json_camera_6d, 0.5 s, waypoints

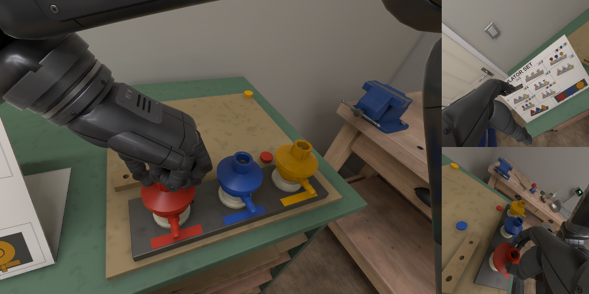R -71 40 274, -10 73 68, 98 -6 20, 32, tips 17 23 125, 24 70 126, 6 70 125, -10 43 57, -22 42 51. L -448 4 -50, -9 73 68, 36 66 -66, 96, tips 15 12 123, 21 -106 124, 4 -106 125, -13 -107 122, -28 -104 102. Base. Head -22 30. Camera 345, 10 -73 -68
{"right": {"position": [-0.071, 0.040, 0.274], "rotation": [-0.189, -0.682, 0.706, 0.977, -0.060, 0.203], "gripper": 0.032, "thumb": [0.017, 0.023, 0.125], "index": [0.024, 0.070, 0.126], "middle": [0.006, 0.070, 0.125], "ring": [-0.010, 0.043, 0.057], "little": [-0.022, 0.042, 0.051]}, "left": {"position": [-0.448, 0.004, -0.050], "rotation": [0.929, -0.183, 0.323, 0.359, 0.661, -0.659], "gripper": 0.096, "thumb": [0.015, 0.012, 0.123], "index": [0.021, -0.106, 0.124], "middle": [0.004, -0.106, 0.125], "ring": [-0.013, -0.107, 0.122], "little": [-0.028, -0.104, 0.102]}, "base": [0.000, 0.000, 0.000], "head": [-0.380, 0.516]}

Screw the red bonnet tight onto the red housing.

{"right": {"position": [-0.071, 0.040, 0.274], "rotation": [-0.967, -0.227, 0.114, 0.237, -0.643, 0.728], "gripper": 0.085, "thumb": [0.015, -0.003, 0.124], "index": [0.024, 0.097, 0.125], "middle": [0.006, 0.097, 0.125], "ring": [-0.010, 0.042, 0.064], "little": [-0.022, 0.040, 0.058]}, "left": {"position": [-0.448, 0.005, -0.050], "rotation": [0.929, -0.182, 0.323, 0.359, 0.661, -0.658], "gripper": 0.096, "thumb": [0.015, 0.012, 0.123], "index": [0.021, -0.106, 0.124], "middle": [0.004, -0.106, 0.125], "ring": [-0.013, -0.107, 0.122], "little": [-0.028, -0.104, 0.102]}, "base": [0.000, 0.000, 0.000], "head": [-0.377, 0.516]}
